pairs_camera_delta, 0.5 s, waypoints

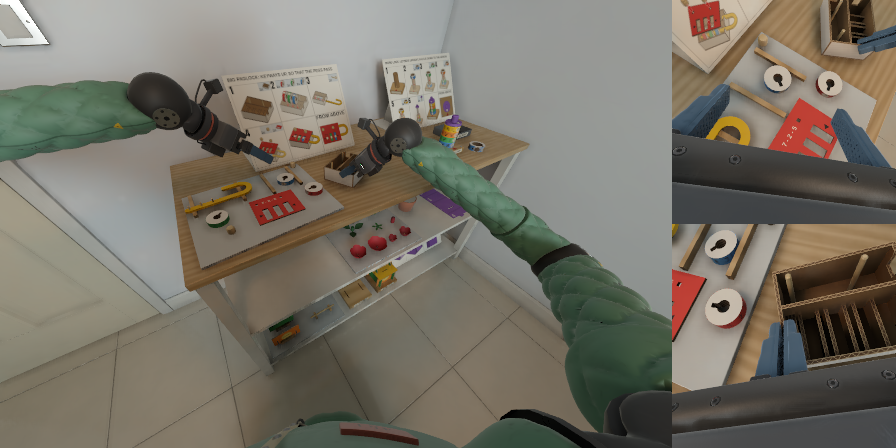R 27 -158 691, -64 24 73, 49 -60 63, 3. L -215 -186 577, 42 12 90, 80 41 -44, 110. Base. Camera 412, 0 -72 -69

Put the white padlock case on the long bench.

R: position x=+0 y=+4 z=+3 rotation rx=+0.4 ry=-0.2 rz=+0.2 grip=-3 | L: position x=+0 y=+0 z=+0 rotation rx=+0.0 ry=-0.1 rz=+0.1 | base forward=+0 left=+0 turn_left=+0.0
